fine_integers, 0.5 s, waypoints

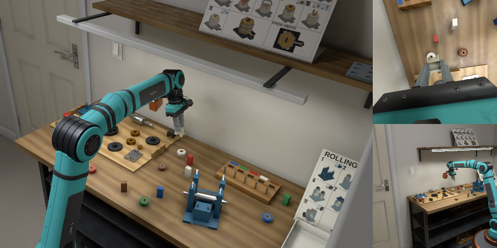R 796 77 164, 4 -25 -97, -99 -14 0, 26. Base. Camera -253 -735 1014, 68 51 -53, 64 -77 9
79581,7696,16394,22370,-19436,2881,2623,0,0,0

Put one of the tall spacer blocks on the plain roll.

71423,-10656,21150,14571,-25141,1888,1663,-5,-8,-1
